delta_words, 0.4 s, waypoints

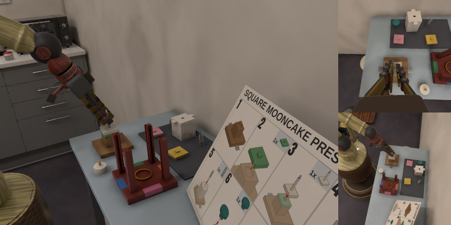R -225 379 842, 40 88 25, 53 0 -85, 7. Camera 486, -3 41 91, 100 7 0

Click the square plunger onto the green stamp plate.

R right 1 down 2 tipaway 0 open 40
